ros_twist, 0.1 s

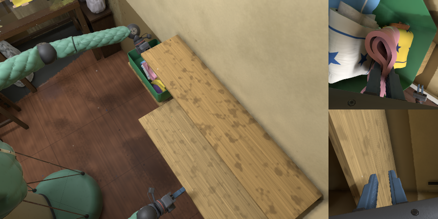R 728 -469 865, 95 4 -31, 31 1 95, 20. L 1010 258 886, 10 -73 -67, 9 -67 74, 10. Base. Camera 595 -554 2079, 23 37 -90, 84 -55 -2

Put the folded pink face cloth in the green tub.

right_twist: {linear: {x: 0.000, y: 0.000, z: 0.000}, angular: {x: 0.00, y: 0.00, z: 0.00}}
right_gripper: {position: 0.020}
left_twist: {linear: {x: -0.001, y: 0.012, z: -0.007}, angular: {x: 0.06, y: 0.06, z: 0.05}}
left_gripper: {position: 0.000}
cmd_vel: {linear: {x: 0.000, y: 0.000}, angular: {z: 0.00}}
